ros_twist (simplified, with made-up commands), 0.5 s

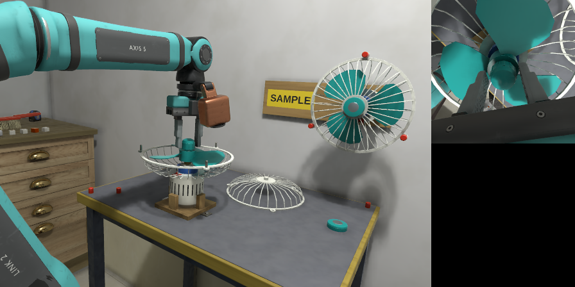R 356 -2 1031, 0 0 -100, 92 -39 0, 44. Camera -216 -491 1185, 80 56 -20, 58 -81 6

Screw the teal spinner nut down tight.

twist: {linear: {x: 0.000, y: 0.001, z: 0.000}, angular: {x: 0.01, y: -0.01, z: 2.06}}
gripper: {position: 0.044}
